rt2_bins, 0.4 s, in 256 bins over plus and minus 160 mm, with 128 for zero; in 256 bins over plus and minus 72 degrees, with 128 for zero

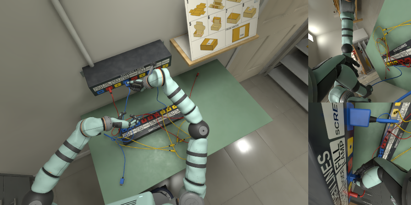R 724 -200 1149, 62 78 -6, -10 0 -100, 5, tips 12 30 104, 19 47 106, 8 49 106. L 569 -147 1118, 56 -66 -50, 77 64 0, 44, tips 15 -5 103, 14 -79 104, 4 -44 89. Base. Camera 247 -141 1806, 43 -18 -88, -43 -90 -3

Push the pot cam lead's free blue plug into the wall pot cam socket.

0 128 128 128 128 128 128 255 128 128 128 128 128 128 128 128 128 128 128 128 128 128 128 0 126 131 127 130 126 128 128 110 131 128 128 128
